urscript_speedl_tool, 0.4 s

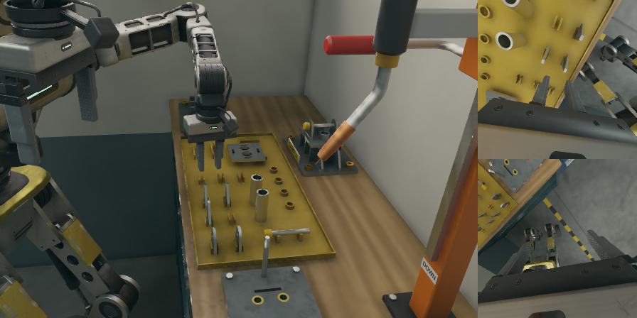R -204 258 499, 0 100 0, -27 0 -96, 110. L -45 549 922, 0 100 0, -94 0 -34, 30. Base. Camera 653, 2 50 87, 100 -4 0

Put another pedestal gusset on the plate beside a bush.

speedl(in_tool([0.000, 0.000, 0.000, 0.00, 0.00, 0.00]), a=5) # right
rq_move(0) # right
speedl(in_tool([0.193, 0.054, 0.005, 0.01, 0.01, 0.34]), a=5) # left
rq_move(185) # left
set_base([0.000, 0.000, 0.000])
